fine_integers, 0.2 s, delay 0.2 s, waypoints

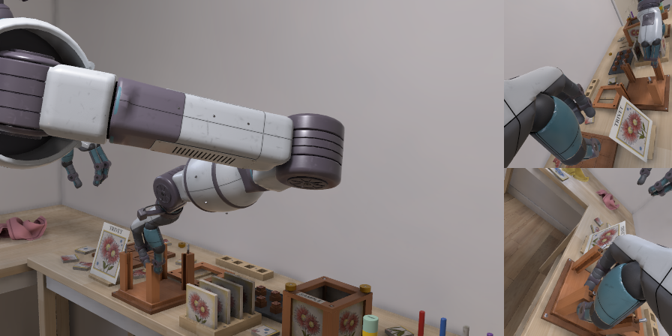R 434 120 118, 14 3 -99, -3 100 3, 11, tips 22 37 153, 24 79 155, 9 56 79. L 434 474 271, 13 -12 -98, -71 68 -17, 36, tips 22 -30 153, 34 -86 155, 9 -86 154. Base. Camera -369 -1225 652, 63 76 -18, 77 -64 2
43392,12014,11842,-436,29977,438,1077,2151,3652,15292,2350,7944,15458,906,5594,7880,43447,47376,27083,-11984,28162,-2436,3611,2155,-2984,15278,3364,-8645,15451,870,-8624,15420,0,0,0

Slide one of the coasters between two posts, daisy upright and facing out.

43398,12015,12642,-228,29940,431,1283,2175,3411,15292,2252,8228,15462,906,5360,8871,43461,47354,27108,-11985,28162,-2436,3640,2166,-2993,15296,3362,-8587,15456,867,-8646,15428,0,0,0
